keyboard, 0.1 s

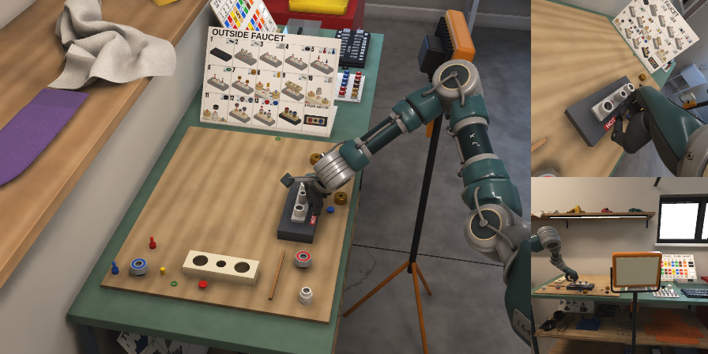R 117 1072 1281, 1 100 1, -19 0 98, 3, tips 17 33 107, 18 58 108, 7 45 63, -10 42 56, -22 41 51. Base. Camera 1152, 0 60 80, 100 0 0

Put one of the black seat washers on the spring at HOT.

> a9 r1 w3 q2 x3
